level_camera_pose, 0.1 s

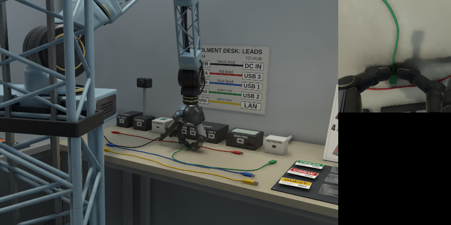R 87 407 1383, 1 100 7, -74 -4 67, 8, tips 0 -19 158, 30 126 156, 0 13 161, -30 126 156. Camera 419, 0 19 98, 100 -2 0
R522602596501600507426496567008t500500500i500500500m500500500r500500500

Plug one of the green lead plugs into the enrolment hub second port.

R523598599499600507422495562000t500519488i500501499m500470478
